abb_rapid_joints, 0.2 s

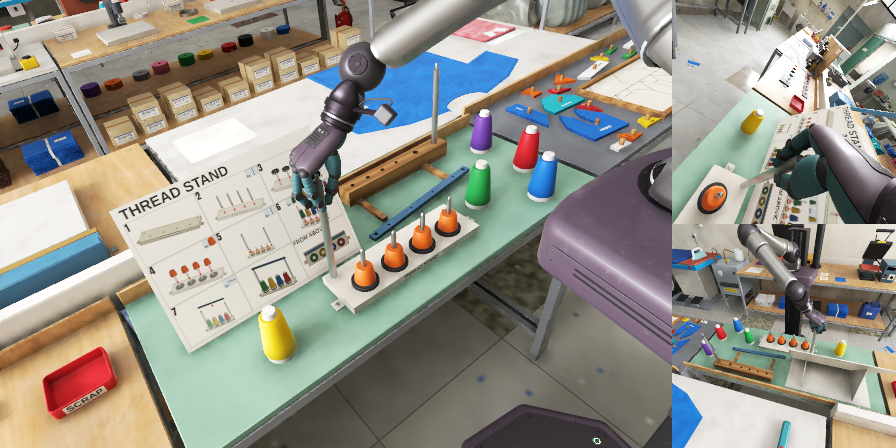R joints 16 68 62 93 -34 33 -51, 476 309 223, -2 2 -100, -6 100 2, 6, tips 13 35 124, 24 52 125, 6 59 125, -10 43 56, -22 42 51. Torso joints 845. Base. Camera -110 528 690, 71 -29 -64, -46 -88 -11
MoveAbsJ [16.2,68.3,61.7,93.3,-34.0,32.5,-50.9], vmax, fine, tool0;
g_MoveTo 5.6;
Set_thumb [13.2,35.0,124.3];
Set_index [24.2,52.1,125.4];
Set_middle [5.8,59.1,125.0];
Set_ring [-10.1,43.2,55.8];
Set_little [-22.0,41.9,51.0];
Set_torso [845.0];
Set_base [0.0,0.0,0.0];

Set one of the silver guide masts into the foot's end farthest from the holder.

MoveAbsJ [6.7,53.0,44.3,103.5,-29.8,8.5,-23.6], vmax, fine, tool0;
g_MoveTo 0.0;
Set_thumb [15.7,49.9,119.4];
Set_index [22.3,45.7,122.9];
Set_middle [5.7,51.8,121.8];
Set_ring [-10.4,42.7,55.9];
Set_little [-21.6,41.9,51.0];
Set_base [0.0,0.1,0.0];
